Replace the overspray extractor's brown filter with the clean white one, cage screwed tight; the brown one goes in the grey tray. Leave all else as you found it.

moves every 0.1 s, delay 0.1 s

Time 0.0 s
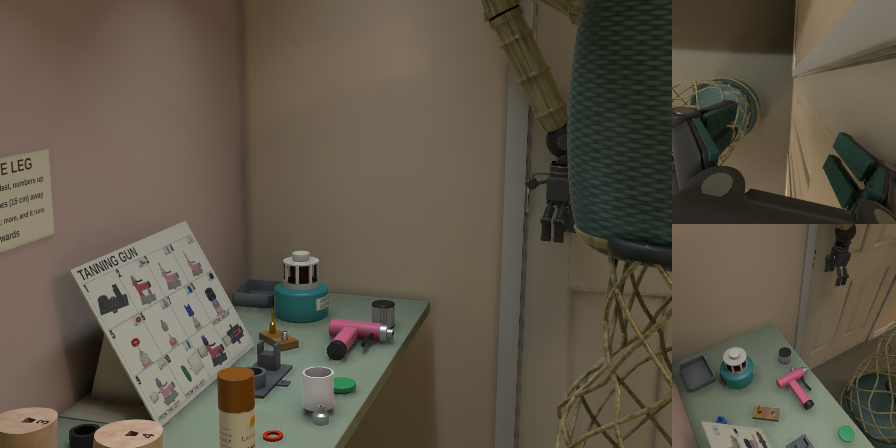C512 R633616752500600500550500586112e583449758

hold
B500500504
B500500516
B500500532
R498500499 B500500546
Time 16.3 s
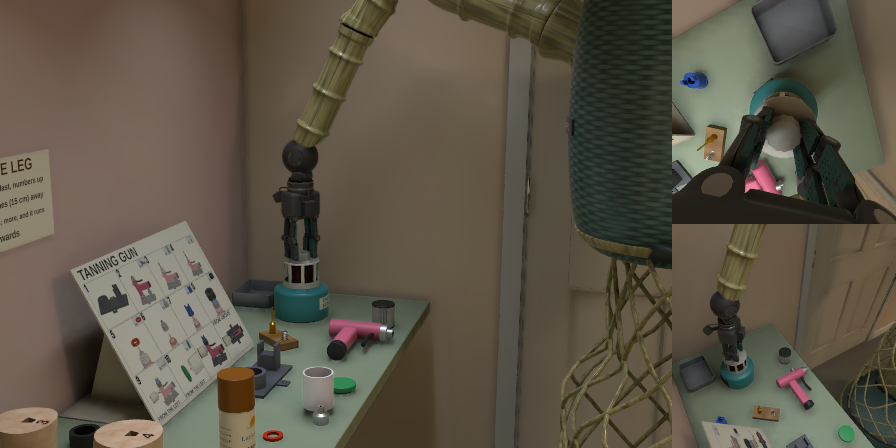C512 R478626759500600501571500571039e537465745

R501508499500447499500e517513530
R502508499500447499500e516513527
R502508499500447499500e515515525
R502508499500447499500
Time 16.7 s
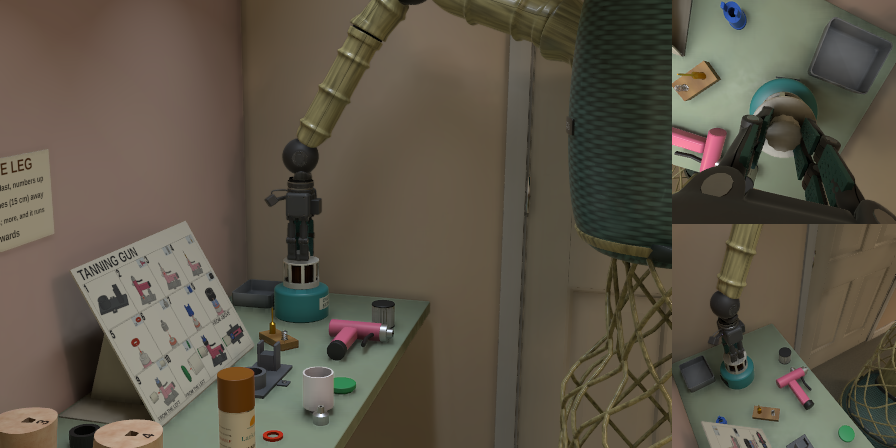C512 R478626758499600500509500600039e543468755

R502508499500449499500
R502508499500455499500
R502508500500467500500
R502508500500484500500
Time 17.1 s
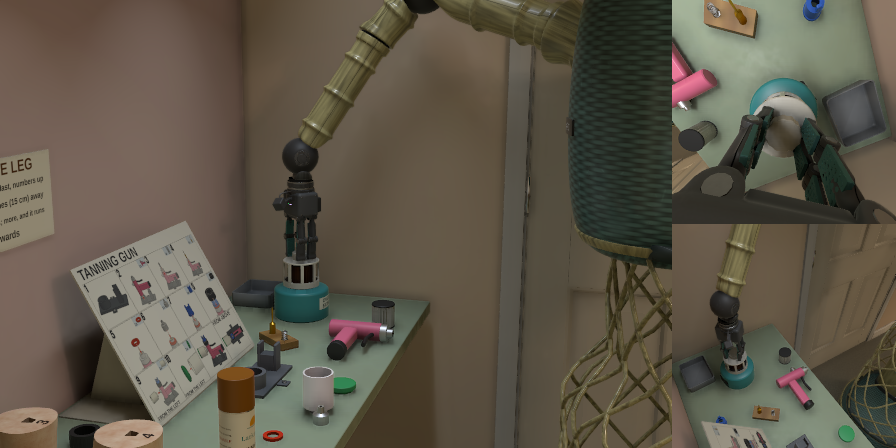C512 R478626758500600500440500580039e550472764

hold
hold
R501503499
R500499499500502500515
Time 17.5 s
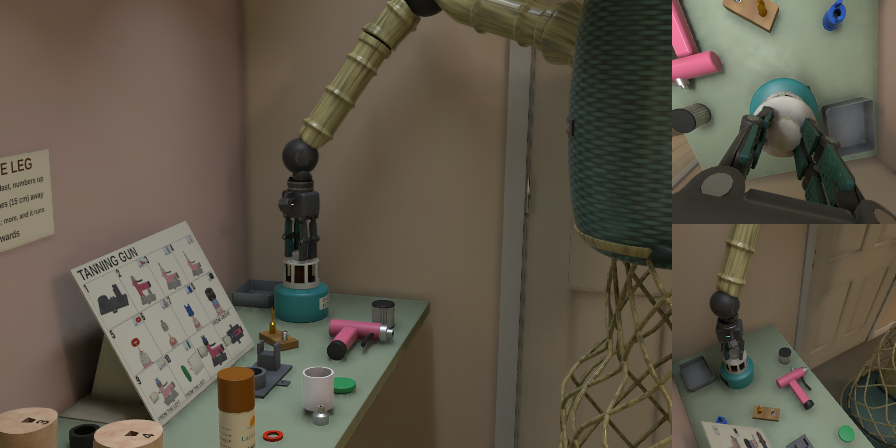C512 R478626758500600500429500571039e551473766

R500497499500507500500
R500495498500515500500
R501496498500529500500e492491489
R501498499500542499500e487490483
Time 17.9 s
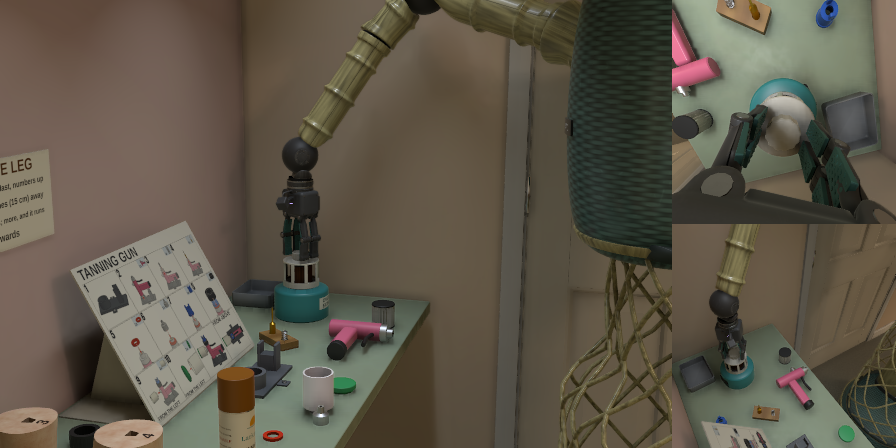C512 R477625758499600500442500581054e550470763

R500500499500550499500
R500501499500553500500
R500500500500553500500e484491476
R501499500500553500500
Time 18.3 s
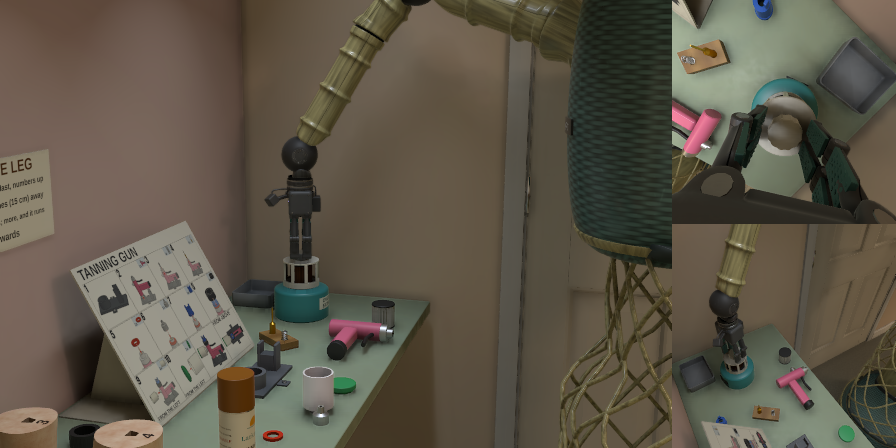C512 R478625758500600500503500600054e544467755

R500499499501553500500
R500499499501553500500e484493474
R500500499500553500500
R501500500499553500500
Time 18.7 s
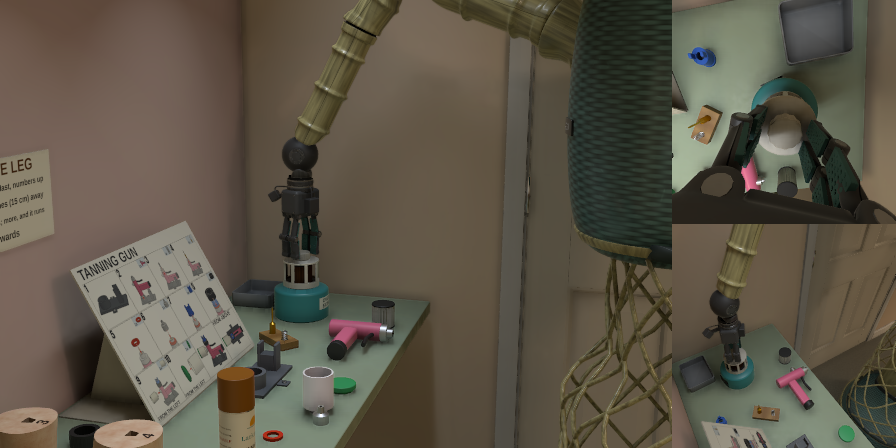C512 R478625758500600500580500560054e536463742

R500500500500553500500
R500500500500553500500
R500500499500553500500
R501500499500553500500
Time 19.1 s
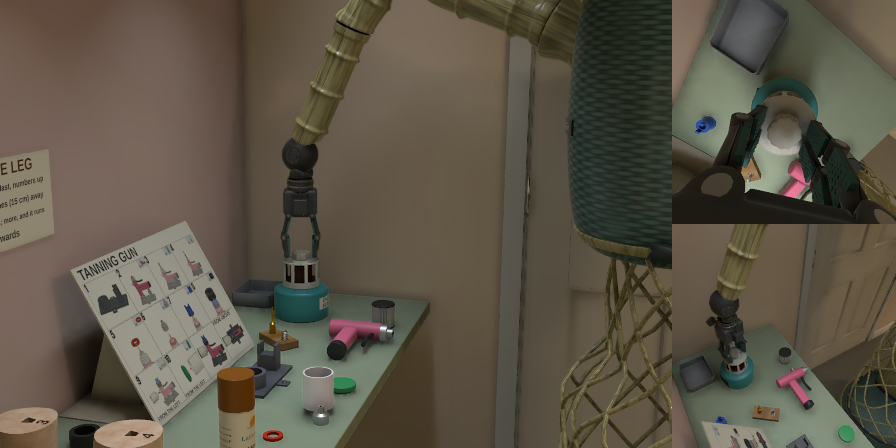C512 R478625758500600500599500484054e530463731

R501500499500553500500
R500500500500553500500e487504474
R500501499500553500500
R500501499500553500500
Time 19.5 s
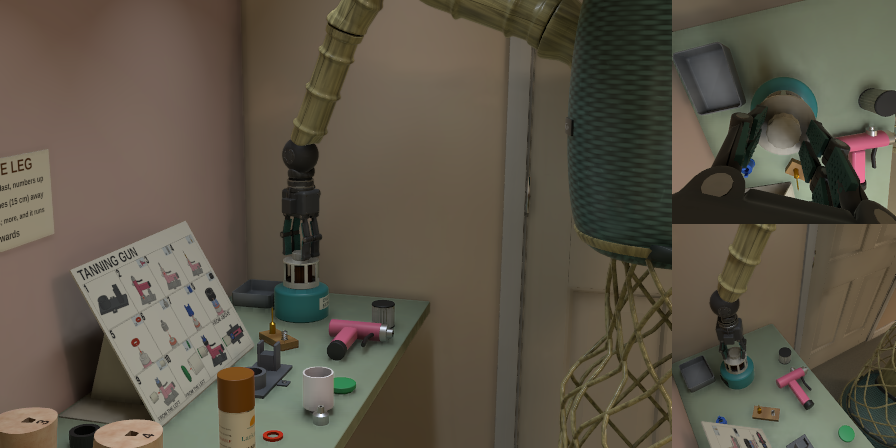C512 R478625758500600500558500419054e524464719

R501501499500553500500
R500500500500553500500e488508474
R500500500500553500500
R501501500500552500500
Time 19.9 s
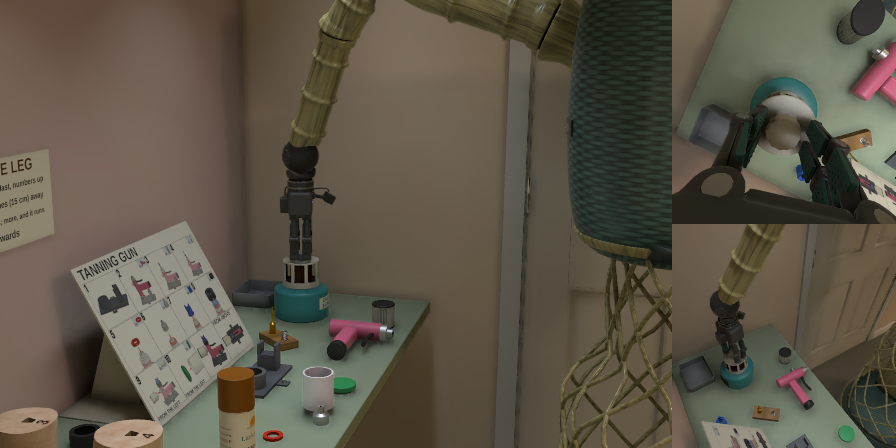C512 R478626758500600500492500400054e520467710

R500501499500548500500
R500500499500540500500
R500500499500523500500e493510481
R501500500501508500500
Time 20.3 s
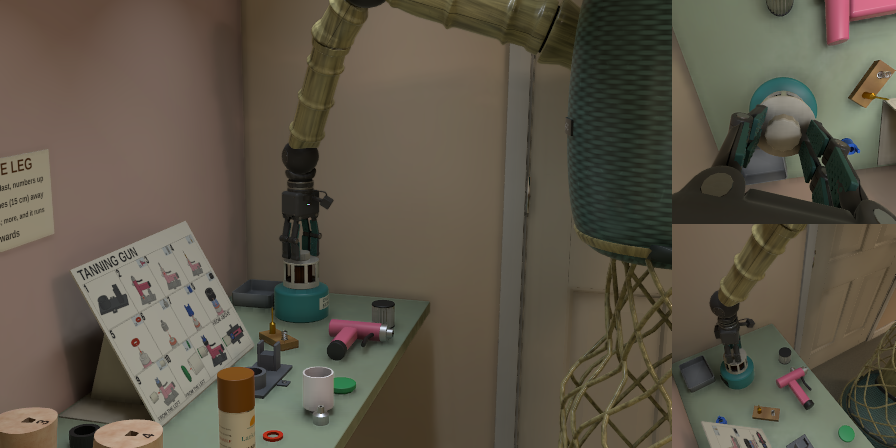C512 R478626758500600499429499430054e516471699

hold
hold
R500500500500493500476
R500500500500484500500
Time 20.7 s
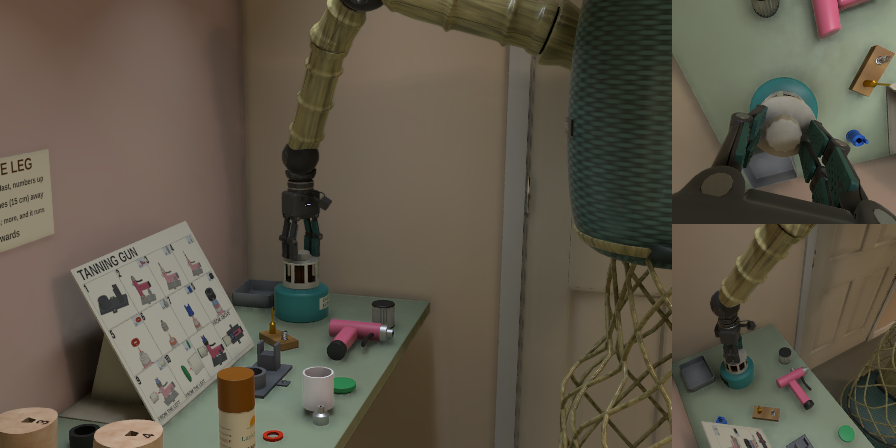C512 R478626758500600500424500435054e515473696

R500500500500469500500
R500500499500456500500
R500501499500449499500
R500502499500446499500
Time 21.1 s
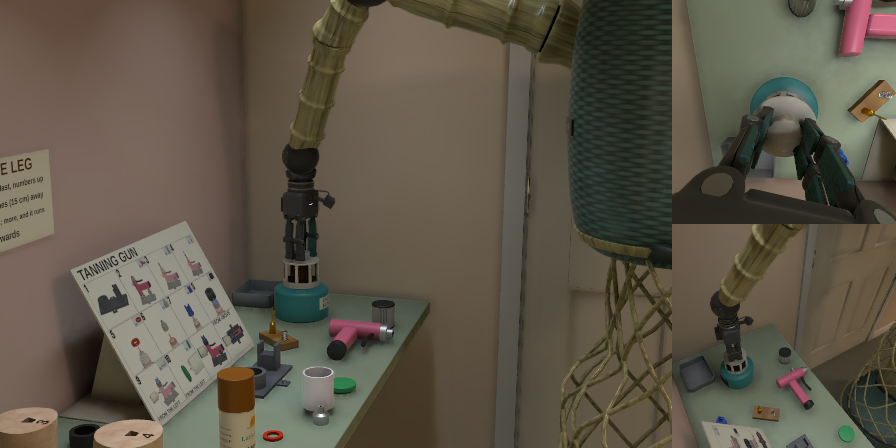C512 R478626758500600500467500406039e518469705

R500502499500444500500
R500502499500444500500e513493532
R500503499500444500500
R500503499500444500500
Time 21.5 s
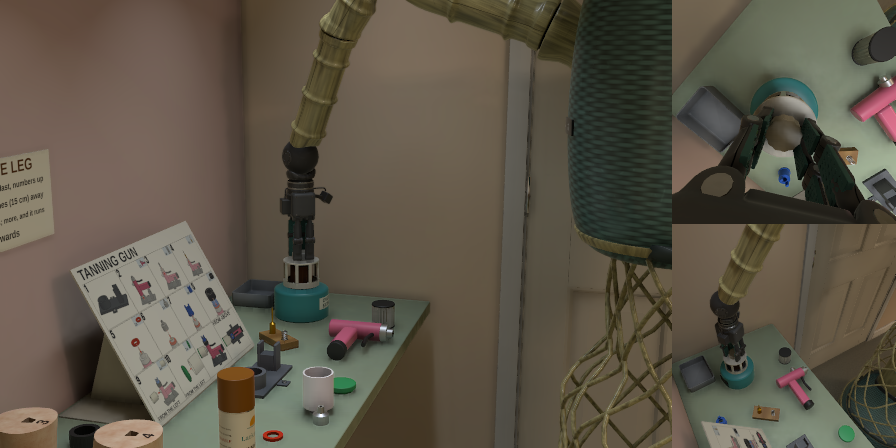C512 R478626758500600500537500407039e522466715

R500503498500444500500
R500502498500444500500e515498531
R500502498500444500500
R500502498499444500500
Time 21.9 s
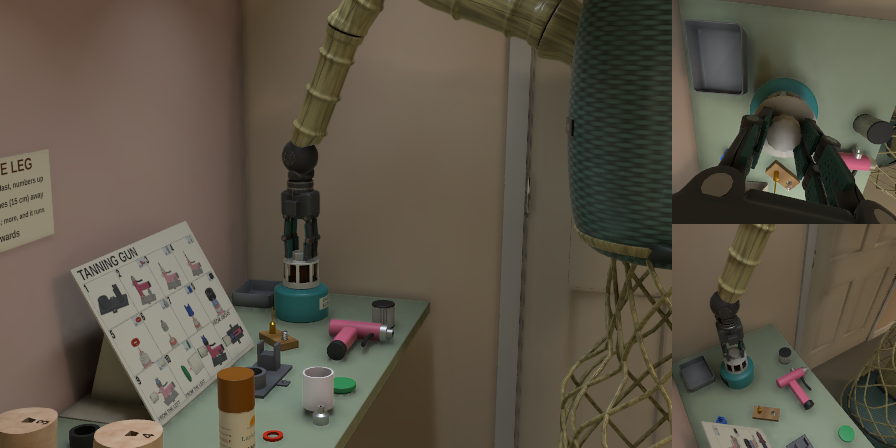C512 R478626758500600501594500465039e527464727

R500502498499444500500
R500502498499444499500
R500502498499445499500
R500502498500445499500
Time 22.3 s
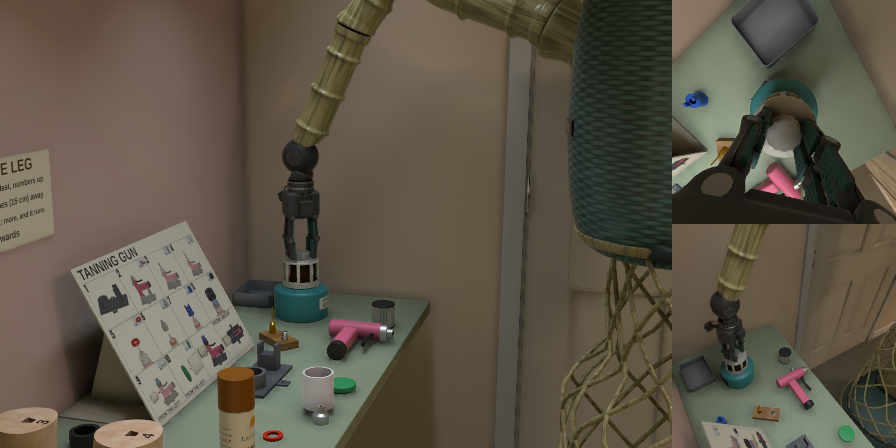C512 R478626758500600501589500545039e533464738

R500502498500444499500e517508530
R500502498500444499500
R500502498500445499500
R500502498500445499500
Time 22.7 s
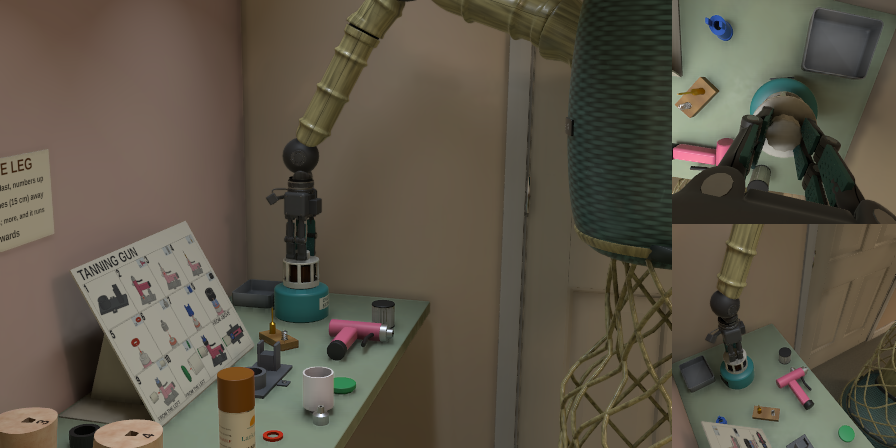C512 R478626758499600500527500596039e541466751

R500502498500444499500
R500502498500445500500
R500501498500450500500e516514523
R500501498500459500500
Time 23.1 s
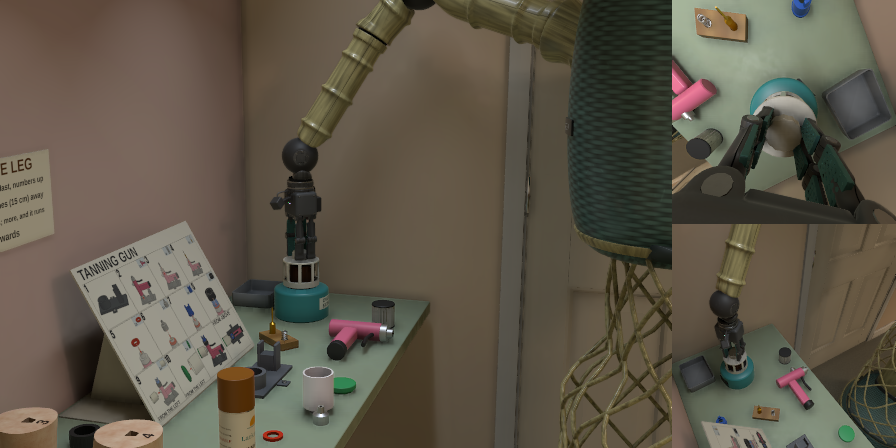C512 R478626758500600500448500585039e548470761

R500501498500475500500
hold
hold
hold
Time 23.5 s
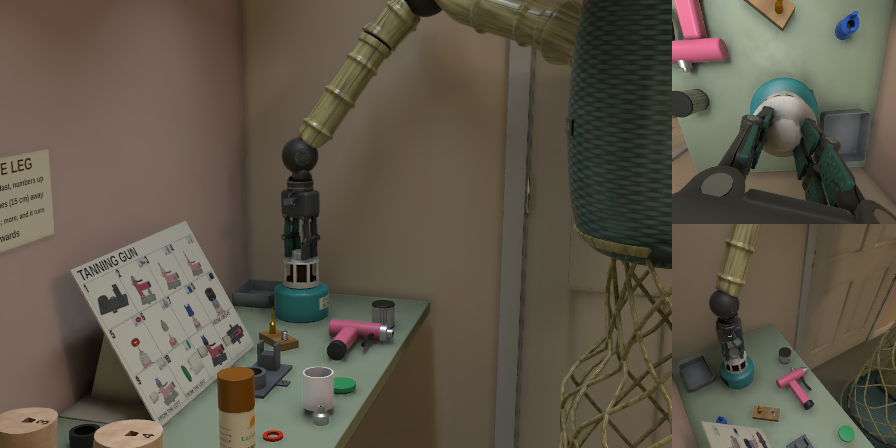C512 R478626758500600500419500558039e551473766

R500498498500507500515
R500495498500516500500
R500495499500531500500e494490490
R501497499500544500500e489489484
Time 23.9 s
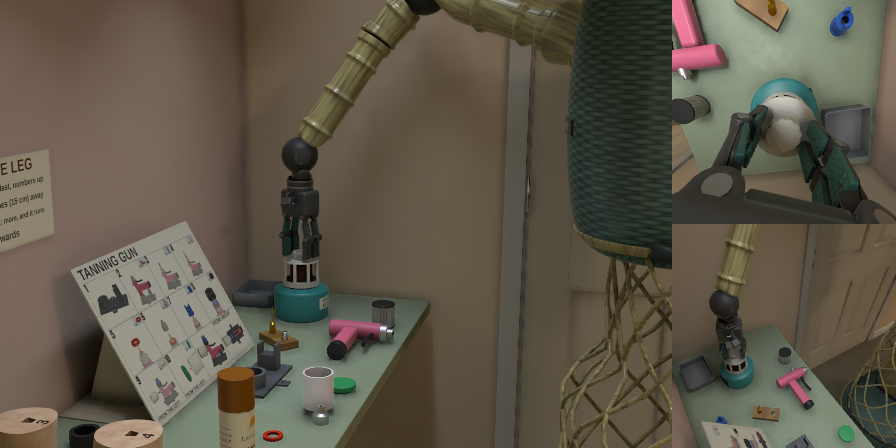C512 R477625758500600500426500567054e551472765

R501500499500552500500
R500500500500554500500
R500499500500555500500
R500499499500555500500
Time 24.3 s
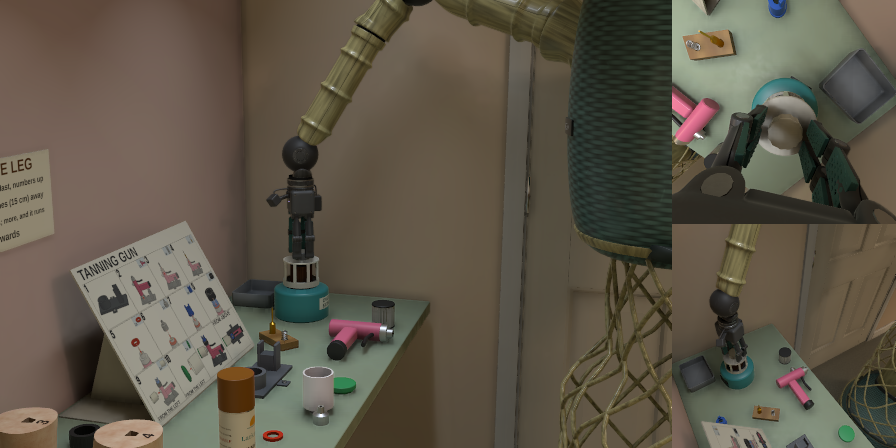C512 R478625758500600500499500600054e543466753

R500499499500556500500e482493473
R500500500500555500500
R500500500500555500500
R501500499500555499500e484496473
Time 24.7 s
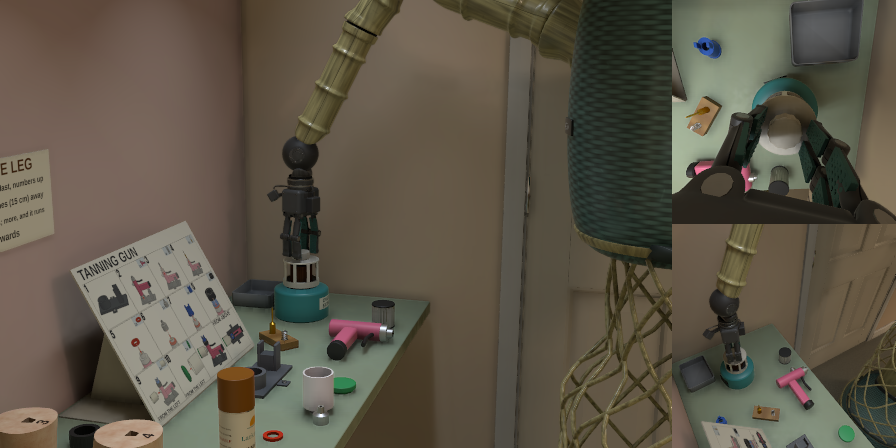C512 R478625758500600500566501575054e538463744

R500499499500555499500
R500499499500555500500
R501500499501555500500
R501501500501555500500e486502474
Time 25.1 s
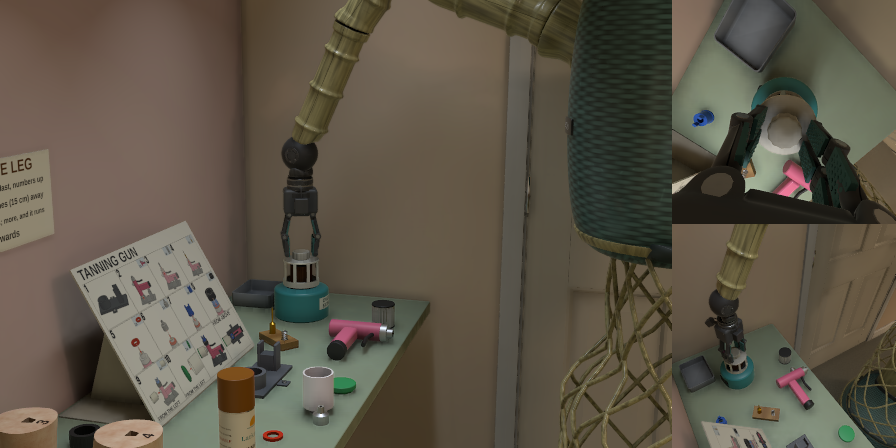C512 R478625758500600500600500491054e529462729

R500501500500555500500
R500500500500555500500
R500500499500555500500
R500500499500555500500
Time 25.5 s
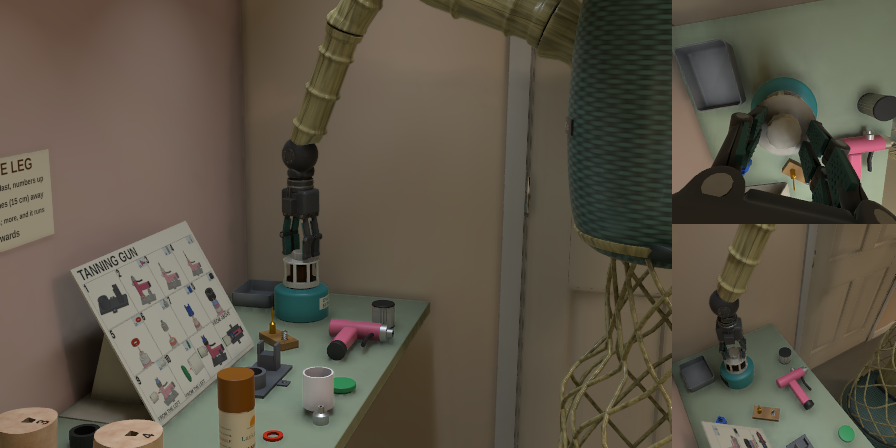C512 R478625758500600500569500427054e525463721

R500500499500555500500
R500500499500555500500
R501501499500555500500
R501501500501554500500
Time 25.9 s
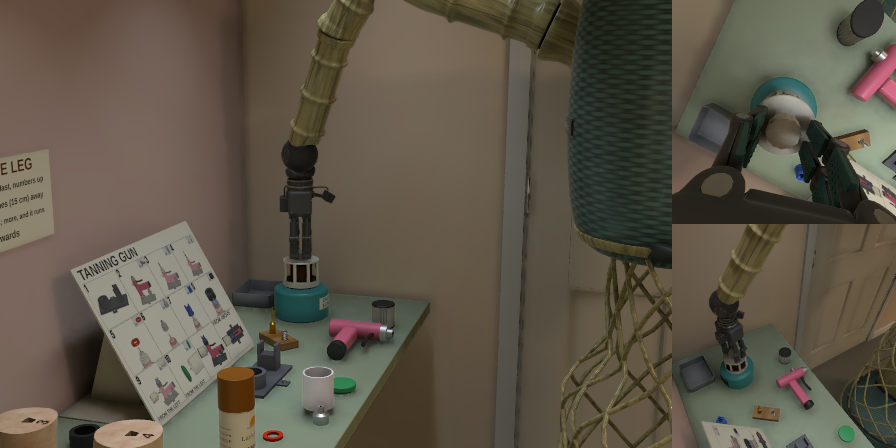C512 R478625758500600499483499402054e518468705

R500501500501549500500e491511476
R500501499500541500500
R500500500500524500500
R500500500500508500500
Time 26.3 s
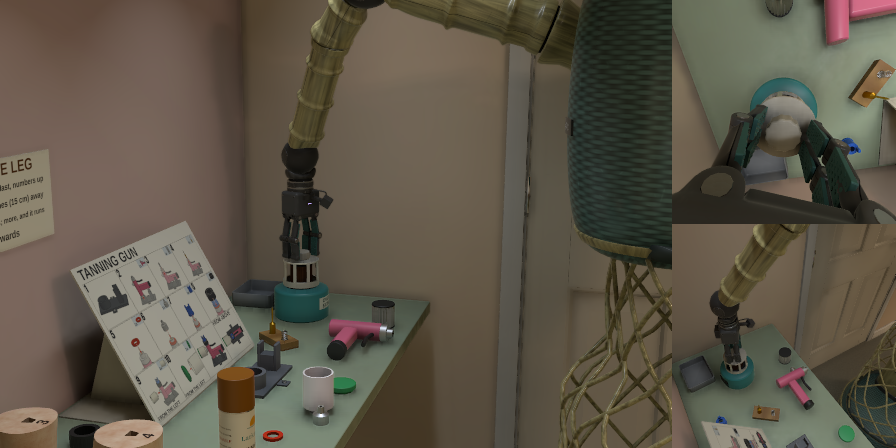C512 R478626758500600500428500430054e516472698

hold
hold
R501499499500493500476
R501499499500484500500
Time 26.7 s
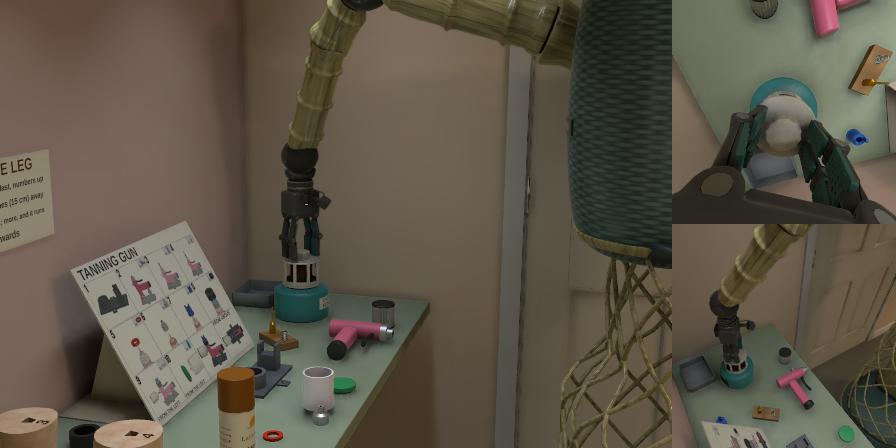C512 R478626758500600500423500436054e515472697

R500500500500470500500
R500501500500457500500
R500502500500449500500
R499502499500446500500
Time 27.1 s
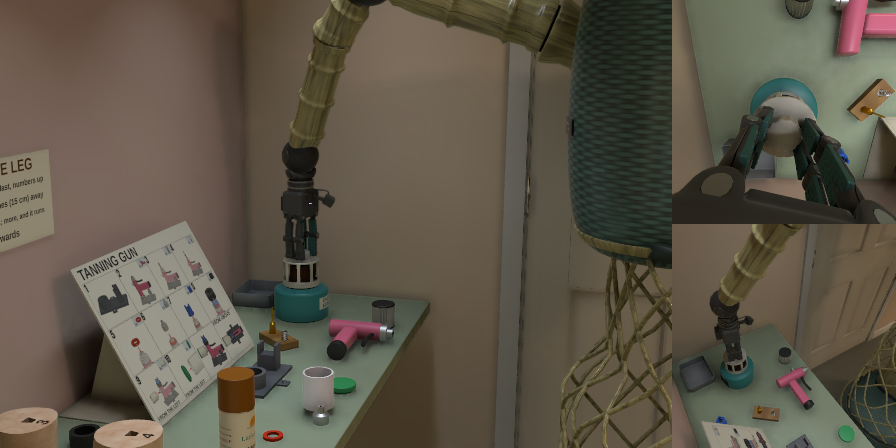C512 R478626758500600500456500410039e517469703

R499503499500444500500
R499503499500444500500
R499503499500445500500
R499503499500445500500
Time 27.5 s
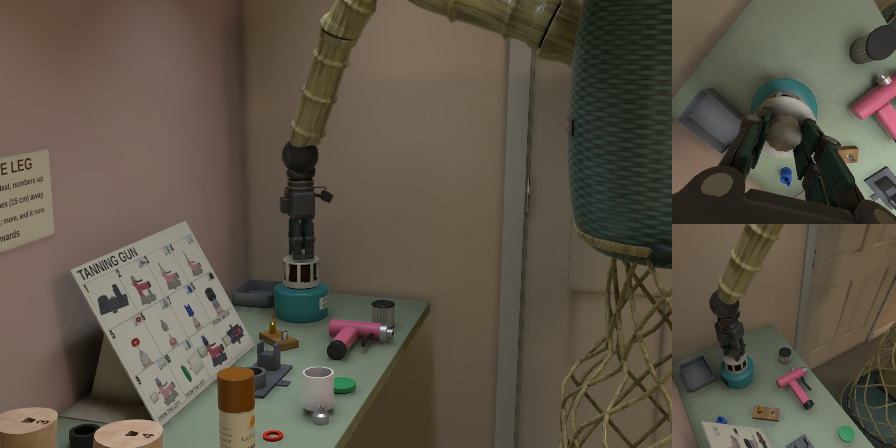C512 R478626759501600500535500406039e522466715

R499503498500445500500
R499503498499444501500
R499503498499445500500e517499534
R500503498499445500500
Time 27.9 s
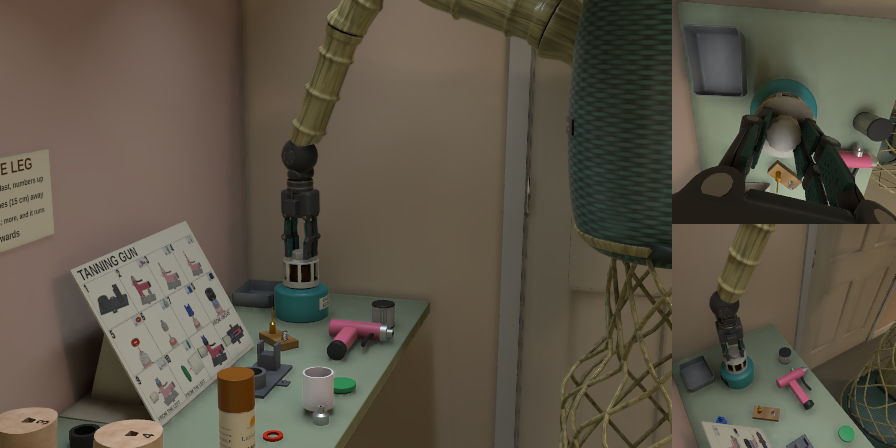C512 R478626759501600501592500462039e527463725

R500503498499445500500
R500503498499444500500
R500503498499444499500
R500503498499445499500
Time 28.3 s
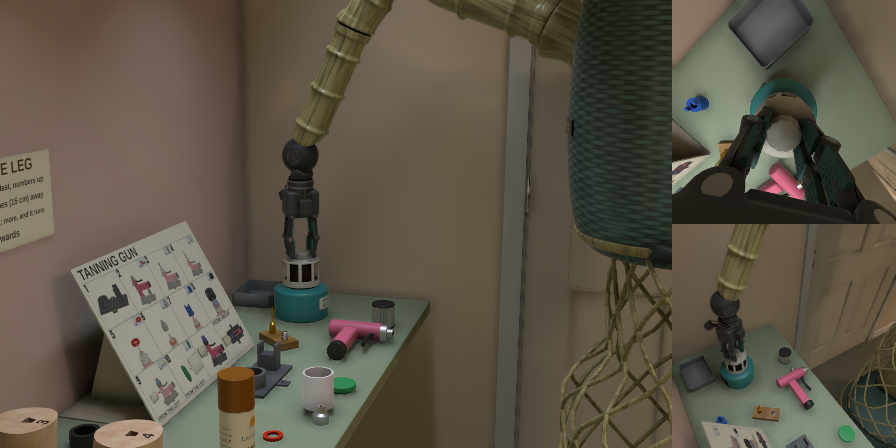C512 R478625759500600501586500551039e535463740

R500503498499445499500
R500503498500445499500
R500503498500444499500e517512529
R500503498500444499500
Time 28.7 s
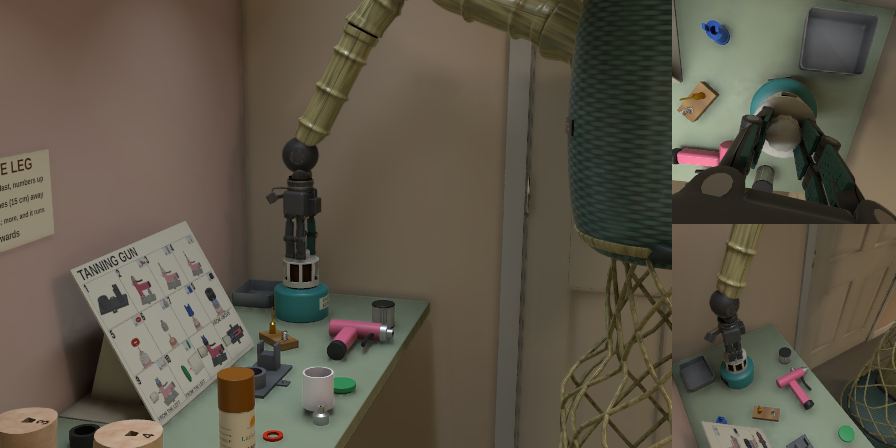C512 R478625759500600500522500598039e542466753

R501503498500445500500
R501503498500446500500
R501502498500451500500
R500502499500458500500e514513520
